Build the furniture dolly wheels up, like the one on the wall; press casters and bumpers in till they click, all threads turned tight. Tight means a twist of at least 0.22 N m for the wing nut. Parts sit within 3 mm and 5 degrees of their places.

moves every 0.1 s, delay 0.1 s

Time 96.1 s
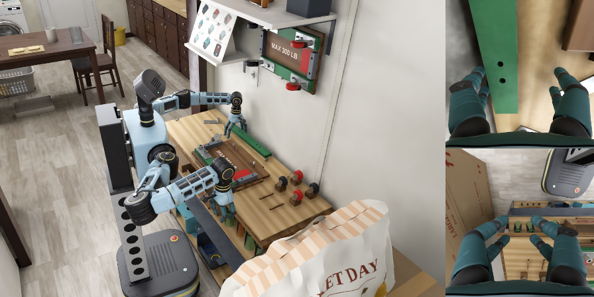C534 R500742490500600500450500586033t519475631i519525631m481525631r481475631e432703458 L520775693500600500414500448108t519562631i519438631m481439631r481561631e444718688

hold
Lt500488500i500511500m500512500r500489500
hold
Lt500489500i500511500m500512500r500489500
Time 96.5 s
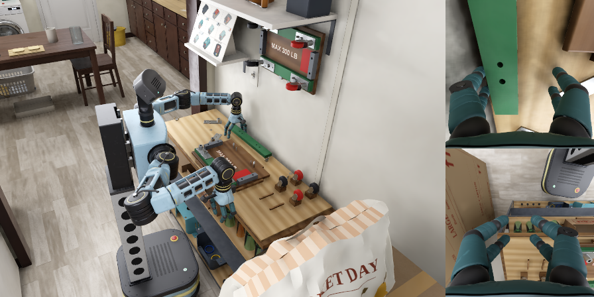C534 R500742490500600500450500586033t519475631i519525631m481525631r481475631e432703458 L520775693500600500414500448097t519556632i519443632m481443631r481557632e444719688

Lt500489500i500510500m500511500r500490500
Lt500489500i500511500m500512500r500489500
Lt500489500i500511500m500512500r500489500
Lt500489500i500510500m500511500r500489500
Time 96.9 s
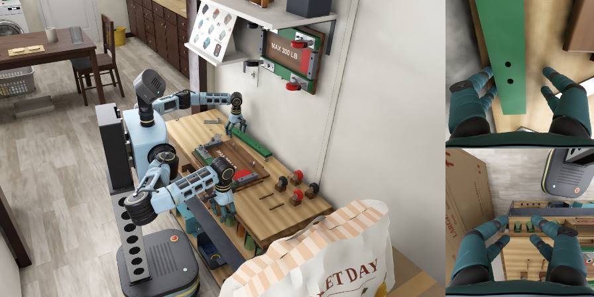C534 R500742490500600500450500586033t519475631i519525631m481525631r481475631e432703458 L520775693500600500414500448071t519542631i519454632m481457631r481544632e444719688

Lt500489500i500497500m500512500r500489500
Lt500489500m500512500r500489500
Lt500495500m500499500r500489500
Lt500496499r500495499
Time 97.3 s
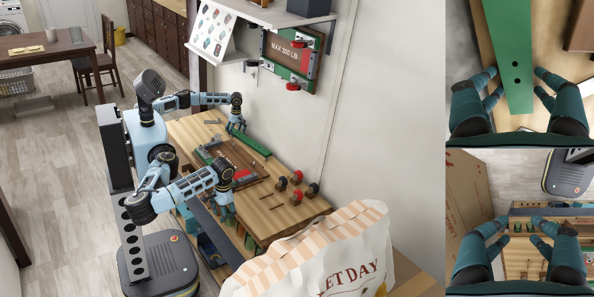C534 R500742490500600500450500586033t519475631i519525631m481525631r481475631e432703458 L520775693500600500414500448058t519529632i519455632m481469632r481532632e444719688

Lt500495498i500507499m500508498r500493498
Lt500480493i500533495m500535489r500471489
Lt500466483i500557479m500555469r500451471
Lt500463478i500558469m500560457r500446459
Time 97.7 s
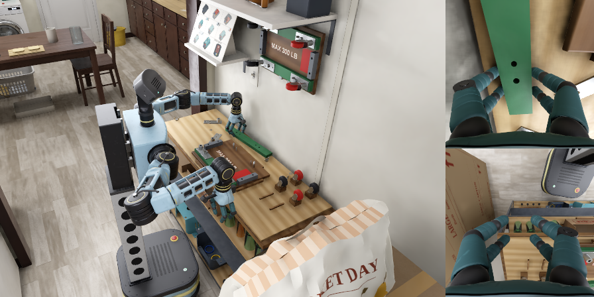C534 R500742490500600500450500586033t519475631i519525631m481525631r481475631e432703458 L520776693500600500414500448043t519523629i519464631m481468631r481527630e444719688

Lt500467482i500552475m500557462r500449465
Lt500470485i500548479m500554467r500453470
Lt500472487i500545482m500552471r500455474
Lt500474488i500543484m500550473r500457476
Lt500475489i500542485m500549475r500458477
Li500541486m500548476r500459478
Lt500476490i500540486
Lm500547477r500460479
Li500539487
L499498500
L499490500
L499481499
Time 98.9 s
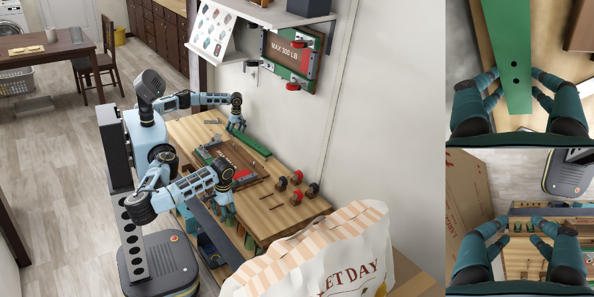C534 R500742490500600500450500586033t519475631i519525631m481525631r481475631e432703458 L520775693500600500414500448041t519522629i519464631m481468631r481526630e444719688

L498472491
L496466480500501500500
L493464460500503500500
L491465441500505500500
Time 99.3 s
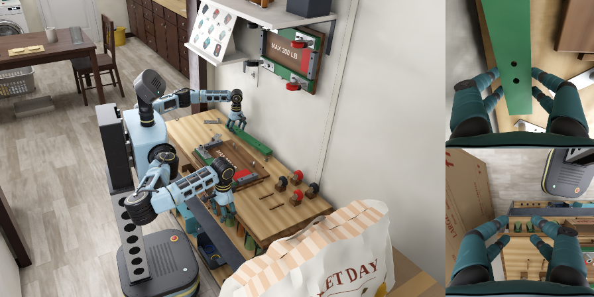C534 R500742490500600500450500586033t519475631i519525631m481525631r481475631e432703458 L520768691500600500414500448041t519522629i519464631m481468631r481526630e443716688

L489471425500506500500
L489477418499507500500e506492495
L489486421499507500500
L490492430499506500500
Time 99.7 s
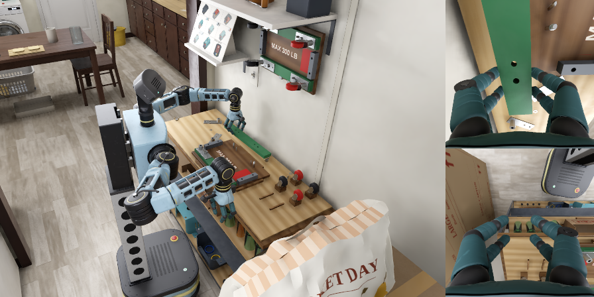C534 R500742490500600500450500586033t519475631i519525631m481525631r481475631e432703458 L517759670500600501411501454041t519522629i519464631m481468631r481526630e443713688

L492497451499504500500
L495500472t500477491m500546477r500460480
hold
hold
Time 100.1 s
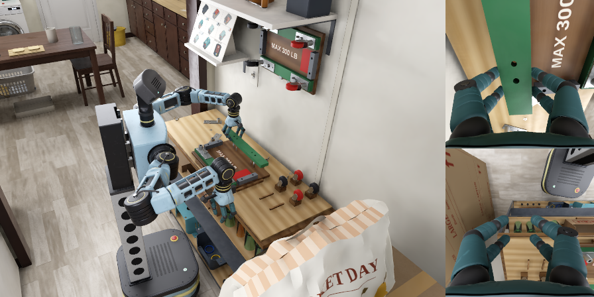C534 R500742489500600500450500586033t519475631i519525631m481525631r481475631e432703458 L514757652500600502409501458042t519522629i519464631m481468631r481526630e447712685

hold
hold
L499499500498500499500
L499501500
L498504500
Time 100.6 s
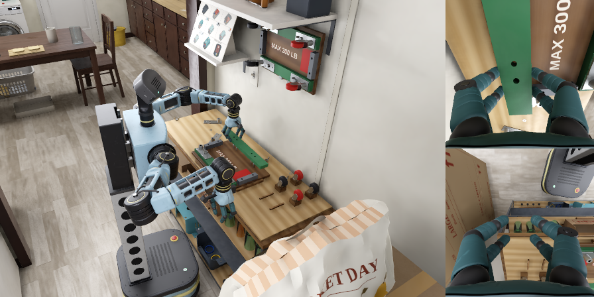C534 R500742490500600500450500586033t519475631i519525631m481525631r481475631e432703458 L514757651500600501409500459042t519522629i519464631m481468631r481526630e447712685

L498506500499500499500
L498507501499500498500
L499506501
L498506500499501498500
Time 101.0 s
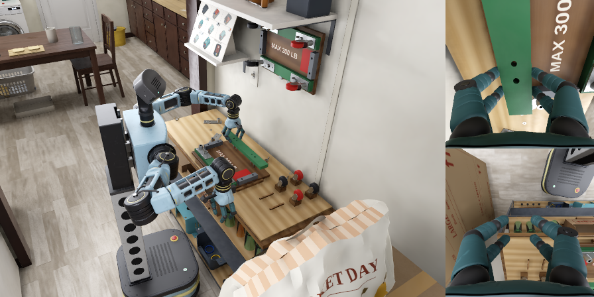C534 R500742490500600500450500586033t519475631i519525631m481525631r481475631e432703458 L514759651500600500409500459042t519522629i519464631m481468631r481526630e446713686

L498506500
L498507500
L499507501
L499507501
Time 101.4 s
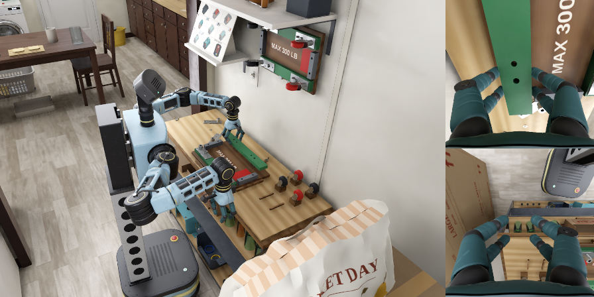C534 R500742490500600500450500586033t519475631i519525631m481525631r481475631e432703458 L514761651502600499409501459042t519522629i519464631m481468631r481526630e446714686

L499506500
L499506500
L499506500
L499506500
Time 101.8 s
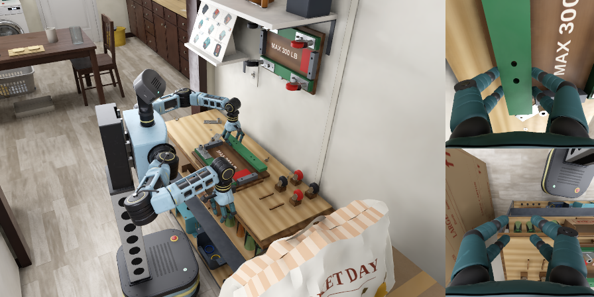C534 R500742490500600500450500586033t519475631i519525631m481525631r481475631e432703458 L514764651502600499409501459042t519522629i519464631m481468631r481526630e445715686

L499506500
L499506500
L499506501
L498506501
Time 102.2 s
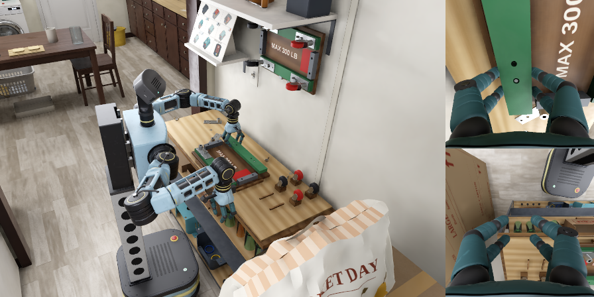C534 R500742490500600500450500586033t519475631i519525631m481525631r481475631e432703458 L514766650502600499409501459042t519522629i519464631m481468631r481526630e445716686

L498506501
L499506500
L499506500
L499506500
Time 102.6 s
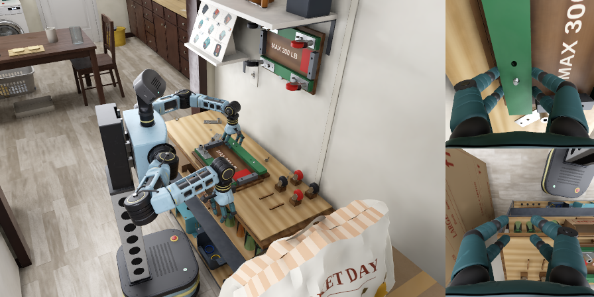C534 R500742490500600500450500586033t519475631i519525631m481525631r481475631e432703458 L514768651502600499409501459042t519522629i519464631m481468631r481526630e445717686

L499507500
L499507501
hold
hold
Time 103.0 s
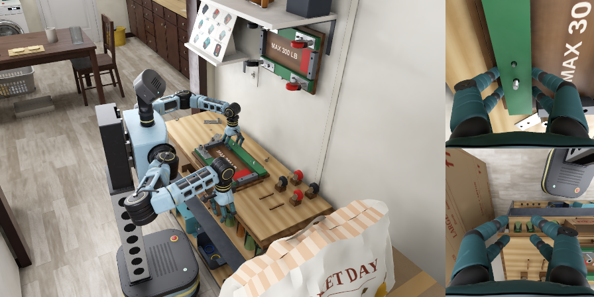C534 R500742490500600500450500586033t519475631i519525631m481525631r481475631e432703458 L514771650502600499409501459042t519522629i519464631m481468631r481526630e445718686

hold
L499501500t500485495i500526494m500533488r500473489
Lt500496499i500506499m500508498r500493498
Lt500502500i500498500m500498500r500502500
Lt500503500i500497500m500497500r500503500
Lt500509500i500494500m500494500r500508500
Lt500518501i500488500m500489500r500514501
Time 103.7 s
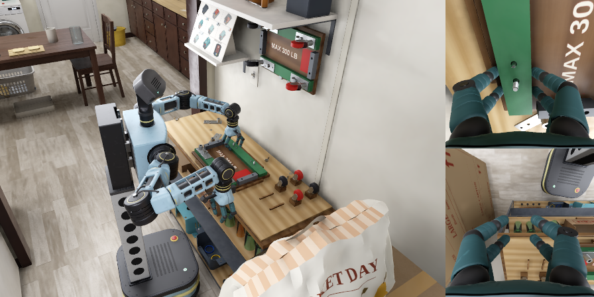C534 R500742490500600500450500586033t519475631i519525631m481525631r481475631e432703458 L514771650502600499409501459047t519525629i519462631m481466631r481528630e445718686

Lt500515502i500492500m500491500r500515501
Lt500509501i500499500m500497500r500514500
Li500505500r500511500
Lm500502500r500508500
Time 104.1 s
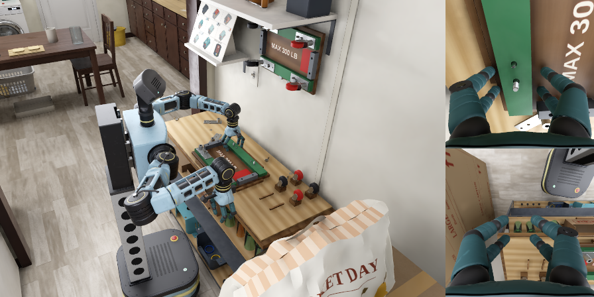C534 R500742490500600500450500586033t519475631i519525631m481525631r481475631e432703458 L514771650502600499409501459071t519541631i519453631m481457631r481541631e445718686

L498497501
L498489501r500502500
L498482501500499500500t500491500i500508500m500508500r500493500
L497477502500496500500t500489500i500512500m500511500r500488500
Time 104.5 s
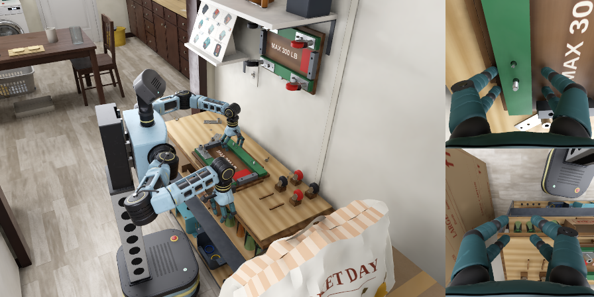C534 R500742490500600500450500586033t519475631i519525631m481525631r481475631e432703458 L514771651502600499409501459067t519541631i519458631m481459631r481548631e445718686

L494478505500488500500t500495500m500510500r500488500
L489481512500472500500t500496500i500505500m500505500r500488500
L482486519500456501500t500493499i500510498m500510498r500490499
L478490524499444501500t500499500i500501500m500501500r500499500
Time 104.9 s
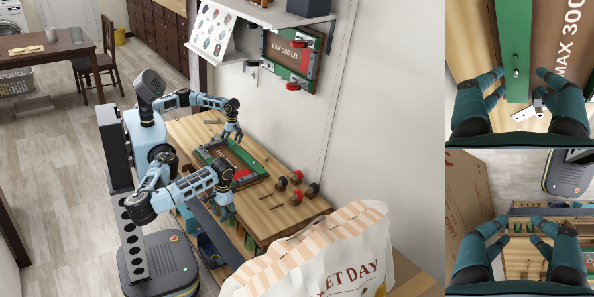C534 R500742489500600500450500586033t519475631i519525631m481525631r481475631e432703458 L513764652502600499414502449048t519533631i519469631m481468631r481535631e444716688

L476493526499439501500t500499500r500498500
L475495527499438501500
L475497527499438502500m500499500
L475498527499438502500
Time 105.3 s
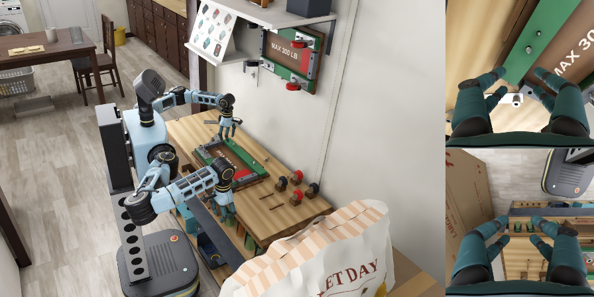C534 R500742490500600500450500586033t519475631i519525631m481525631r481475631e432703458 L506761660502600500461500408043t519530631i519470631m481470631r481531631e437715693

L475499527499437501500
L475501526500437501500e474497512
L475503526500437501500
L475505526500437501500
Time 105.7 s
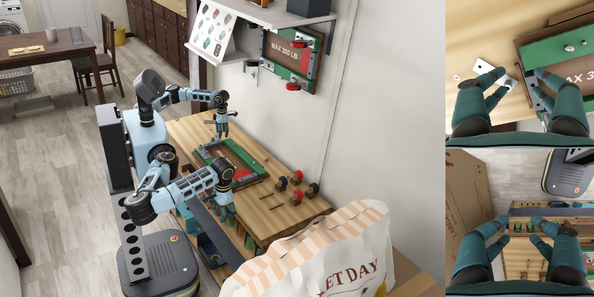C534 R500742490500600500450500586033t519475631i519525631m481525631r481475631e432703458 L498761668501600499530499405043t519530631i519470631m481470631r481531631e428715698

L477507525499441501500
L481510521499451501500
L485511516499463501500
L491510509500477501500
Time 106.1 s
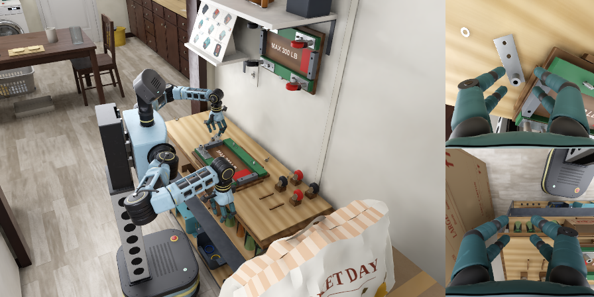C534 R500742490500600500450500586033t519475631i519525631m481525631r481475631e432703458 L491763677501600499582499443044t519530631i519470631m481470631r481531631e419715701

L495507504
L498504502
hold
L499500500
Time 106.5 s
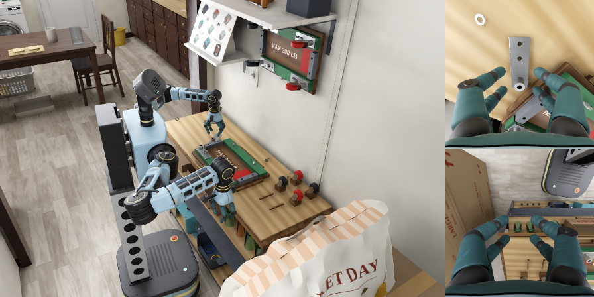C534 R500742490500600500450500586033t519475631i519525631m481525631r481475631e432703458 L489766679500600499592500461044t519530631i519470631m481470631r481531631e416716702

hold
hold
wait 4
L500514500501500499500
L500526500
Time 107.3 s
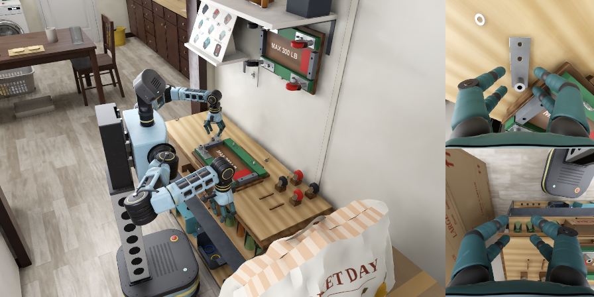C534 R500742490500600500450500586033t519475631i519525631m481525631r481475631e432703458 L489766679500600499592500460044t519530631i519470631m481470631r481531631e416716702

L499532500
L499526500t500495500i500506500m500506500r500494500
L498516500t500489500i500512500m500512500r500488500
Lt500489500i500512500r500488500
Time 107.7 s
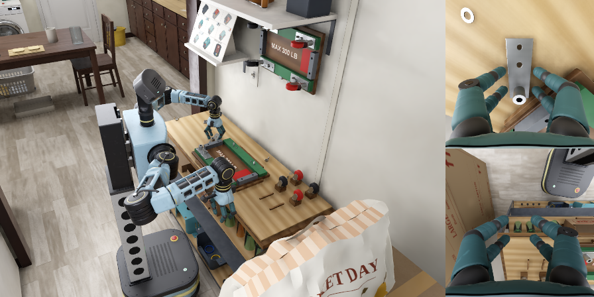C534 R500742490500600500450500586033t519475631i519525631m481525631r481475631e432703458 L489775679500600500592500460039t519527631i519472631m481473631r481528631e416719701

L499502500t500498500i500504499m500503500r500497500
Lt500498499i500507497m500506498r500494498
Lt500494498i500512496m500511497r500490497
L500500500i500512497m500512497r500488497
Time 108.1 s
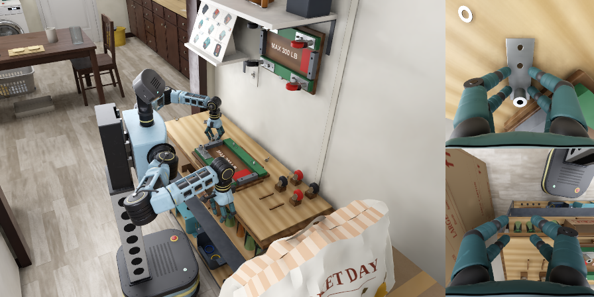C534 R500742490501600500450500586033t519475631i519525631m481525631r481475631e432703458 L489776679501600500592499460024t519520630i519480630m481480630r481520630e416719701

L499493500t500493498i500511497m500511497r500489497
L500483499500501500500t500492498i500512496m500512496r500488496
L503475497500509500500i500514496m500513496r500487496
L506471493501519500500t500491497i500515495m500515495r500485495
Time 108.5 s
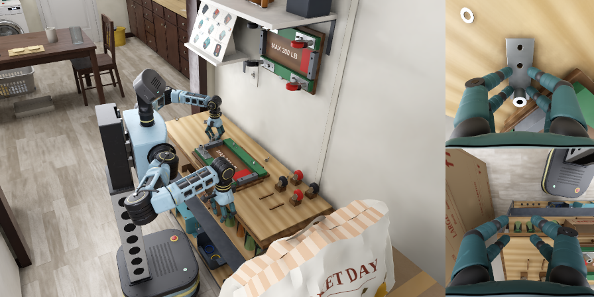C534 R500742490500600500450500586033t519475631i519525631m481525631r481475631e432703458 L489773679500600500592500460022t519519630i519481630m481481630r481519630e416719701

L512473486501536500500t500490497i500516494m500516494r500484494
L518476481500551500500t500489496i500518493m500517493r500483493
L523480477500561500500t500488496i500519493m500518493r500482493e530491491
L524483476500565500500t500487495i500520492m500520492r500480492
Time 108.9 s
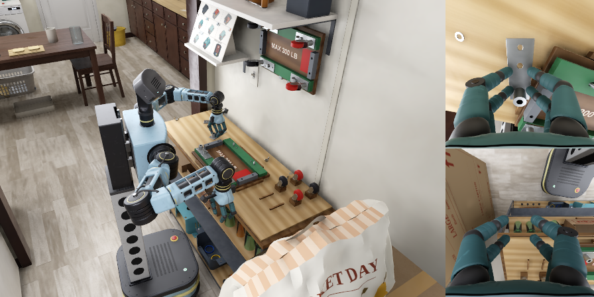C534 R500742490501600500450500586033t519475631i519525631m481525631r481475631e432703458 L494765675500600500568500427021t519519630i519481631m481482631r481519631e420717700

L524486475500566500500t500486495i500521491m500521491r500479491
L523488475500567500500i500522490m500522490r500478490
L524490476500567499500
L524492476500567499500
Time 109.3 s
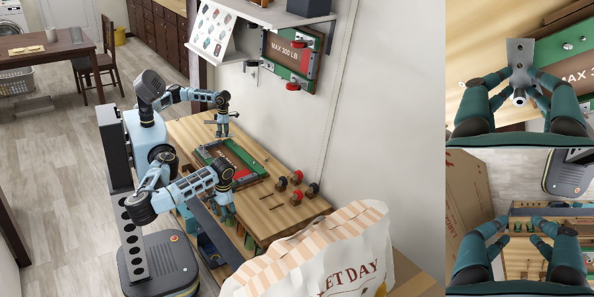C534 R500742490501600500450500586033t519475631i519525631m481525631r481475631e432703458 L502761667500600500502500400021t519519630i519481631m481482631r481519631e430714697

L524493476500567499500
L523495476500565499500
L520499480500556500500
L515502484500544500500
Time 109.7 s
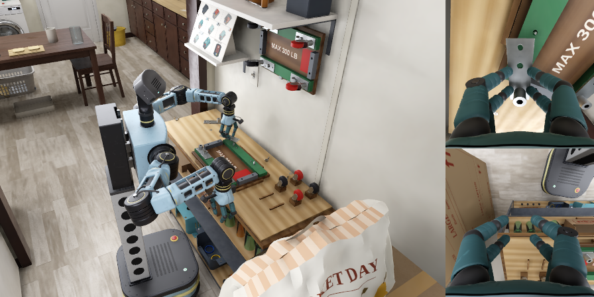C534 R500742490500600500450500586033t519475631i519525631m481525631r481475631e432703458 L510759659500600500434500425021t519519630i519481631m481482631r481519631e439714691

L509503490500528499500
L504503495
L500502499500505499500
hold
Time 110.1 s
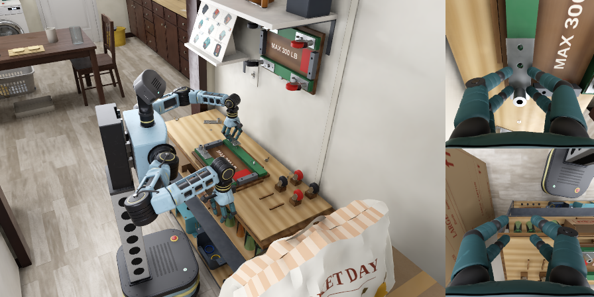C534 R500742490500600500450500586033t519475631i519525631m481525631r481475631e432703458 L513760655501600500414501449021t519519630i519481631m481482631r481519631e444714688

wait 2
L499499500500500500500
hold
L499500501
L498501502
L498502502499501501500
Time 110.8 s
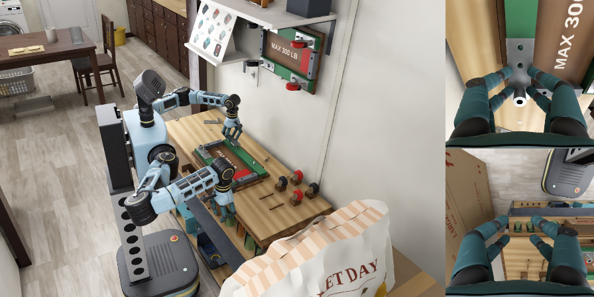C534 R500742490500600500450500586033t519475631i519525631m481525631r481475631e432703458 L513760655501600500413501450021t519519630i519481631m481482631r481519631e444714688

L498504501
L498505501
L499506500500500500500
L499506500
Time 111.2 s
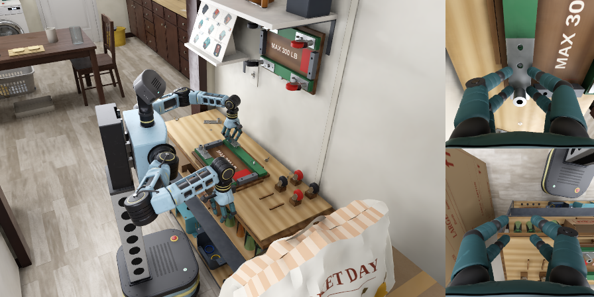C534 R500742490500600500450500586033t519475631i519525631m481525631r481475631e432703458 L513762656499600499413499451021t519519630i519481631m481482631r481519631e444715688

L499506500
L498507500
L498507500
L498507501
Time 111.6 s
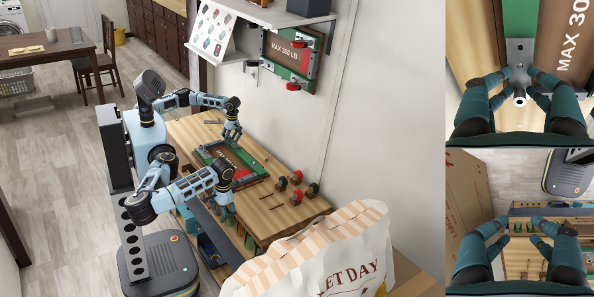C534 R500742490500600500450500586033t519475631i519525631m481525631r481475631e432703458 L513764656500600499413499450021t519519630i519481631m481482631r481519631e444716688

L499506501
L499505501
hold
hold
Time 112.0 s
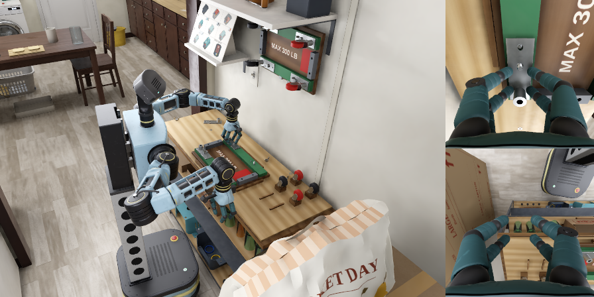C534 R500742490500600500450500586033t519475631i519525631m481525631r481475631e432703458 L513766656500600500413499450021t519519630i519482631m481482631r481519631e444717688

hold
L499499501
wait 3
L499500500t500485494i500523490m500523490r500477490
Lt500489496i500518493m500517493r500483493
Lt500500499i500503498m500503498r500496498
Lt500509500i500491500m500491500r500508500
Lt500511501i500488501m500488501r500511501
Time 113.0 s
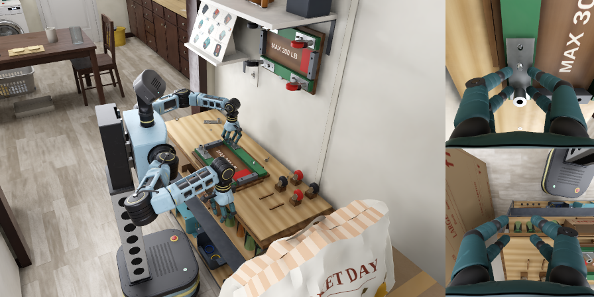C534 R500742490500600500450500586033t519475631i519525631m481525631r481475631e432703458 L513766656500600500413500450021t519519630i519482631m481482631r481519630e444717688

Lt500510501i500486501m500486501r500513501
Li500492501m500492501r500507501
Li500497500m500497500
L499499501
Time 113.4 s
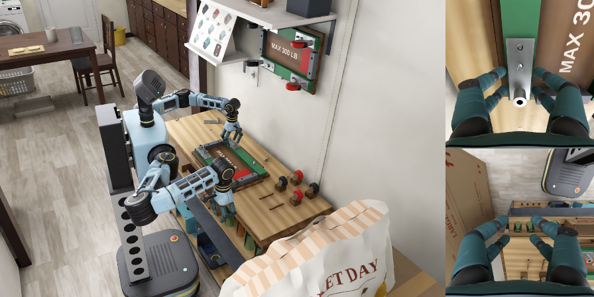C534 R500742490500600500450500586033t519475631i519525631m481525631r481475631e432703458 L513767656500600500413499450044t519530631i519470631m481470631r481530631e444717688

L499493501i500501500m500501500
L499485501t500497500i500504500m500504500r500496500
L498477501t500488500i500512500m500512500r500488500
L497473503i500512500m500512500r500487500
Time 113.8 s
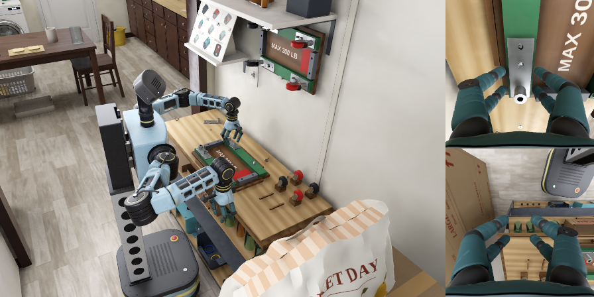C534 R500742490500600500450500586033t519475631i519525631m481525631r481475631e432703458 L513764656500600499413500450042t519529631i519471631m481471631r481529631e444716688

L489477515500498500500t500488500i500512500m500512500r500488500
L478485532500495500500t500497499i500506498m500506498r500493498
L467495551500493500500t500498500i500503500m500503500r500497500
L459502564500491500500t500496499i500506498m500506498r500493498
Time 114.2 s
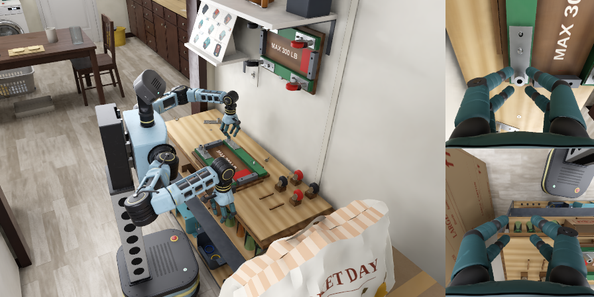C534 R500742489500600501450500586033t519475631i519525631m481525631r481475631e432703458 L509757661500600500415500448018t519517631i519483631m481483631r481516631e441713690

L455507570500490500500t500499501i500501501m500501501r500499501
L454510572500490501500t500496499i500506498m500506498r500493498
L453511572501490501500t500500501i500499501m500499501r500502501
L454512572501490501500
